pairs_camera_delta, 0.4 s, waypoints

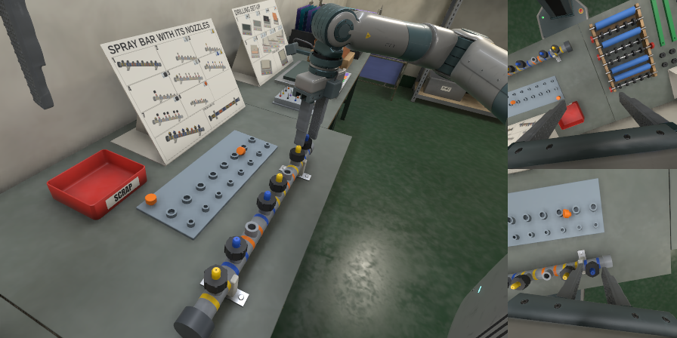R 132 -80 731, -10 79 61, 70 -38 60, 45. L -271 -50 265, -10 78 61, -63 43 -65, 128. Base. Camera 470, 10 -78 -61

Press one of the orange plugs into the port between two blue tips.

R: position x=-28 y=-37 z=-52 rotation rx=+0.0 ry=+0.0 rz=-0.1 grip=-9 | L: position x=+0 y=+0 z=+0 | base forward=+0 left=+0 turn_left=+0.0
